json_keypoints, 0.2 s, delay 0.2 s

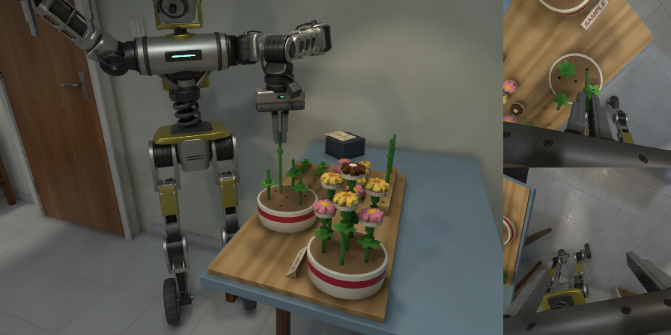R 401 -268 552, 0 0 -100, 0 -100 0, 110. L 531 206 280, 0 0 -100, -10 -99 0, 7. Base. Camera 1354 -16 572, -90 16 -40, 19 98 -4
{"right": {"points": [401.2, -268.5, 671.7, 401.2, -203.4, 551.7, 401.2, -333.4, 551.6]}, "left": {"points": [531.3, 206.5, 400.4, 529.8, 193.0, 280.4, 532.6, 219.8, 280.4]}, "base": [0.0, 0.0, 0.000]}

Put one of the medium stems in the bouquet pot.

{"left": {"points": [531.7, 206.9, 371.7, 530.3, 194.2, 251.7, 532.9, 219.7, 251.7]}}
